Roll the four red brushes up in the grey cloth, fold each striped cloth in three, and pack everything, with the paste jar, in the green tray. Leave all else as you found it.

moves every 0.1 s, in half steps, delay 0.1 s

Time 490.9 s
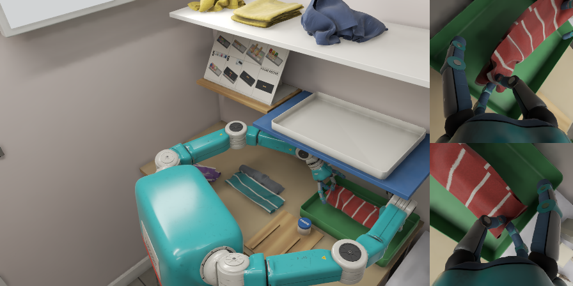C536 R639760472514590541562524426000t500502620i575500622m500516620r425500622e576713404 L602757516553580473552444436001t500494620i575500622m500480621r425500621e506711557

R497520500483496497500 L499522499
R497520500486498497500 L499522499501500504500
R497516500487498498500 L500522500501500504500
R499512501490498498500 L500516500501500504500
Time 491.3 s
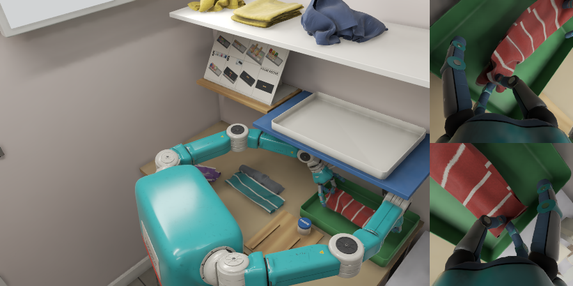C536 R639764472515594531565514425000t500502620i575500622m500516620r425500622e576714409 L602762516550583474555446436001t500493620i575500622m500479621r425500621e507713554

R499510501493498498500 L500510500
L499504499
hold
L497496500
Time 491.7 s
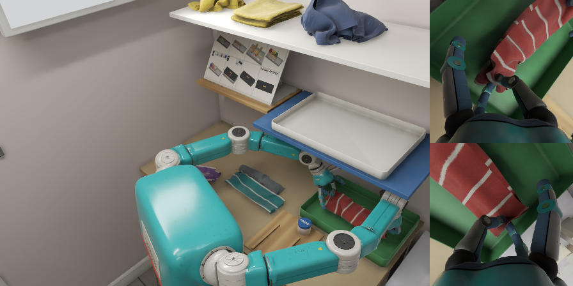C536 R639766473516595527566510425000t500502620i575500622m500516620r425500622e575715411 L602765516549583474555447435001t500493620i575500622m500479621r425500621e507714554

hold
hold
hold
R500500500 L499500499501500501500
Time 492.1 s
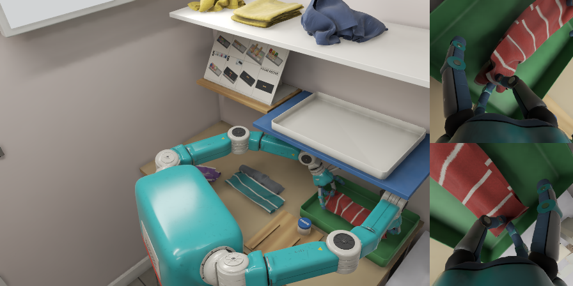C536 R639766473516595527566510425000t500502620i575500622m500516620r425500622e575714411 L602765516549583474555447435001t500493620i575500622m500479621r425500621e507714554

R500504500497500500500 L499504499
R499508501494500500500 L500508497503500503500
R499510501493500498500 L501512499501500504500
R499514501493500498500 L500512497501502504500
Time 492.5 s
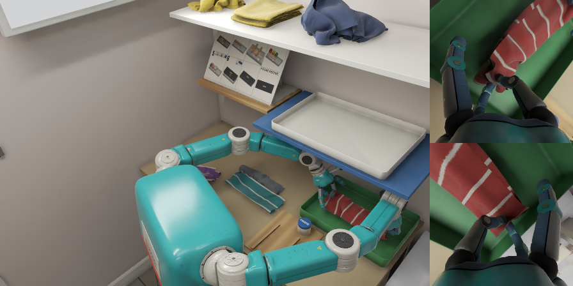C536 R639768473516596524566508425000t500502620i575500622m500516620r425500622e575715414 L602767516547585475556449435001t500493620i575500622m500479621r425500621e508715552

R500514500493500498500 L500514497503502503500
R500512500493500498500 L501514499504500504500
R500510500494500497500 L501512499
R500506500496500499500 L500506500501500501500
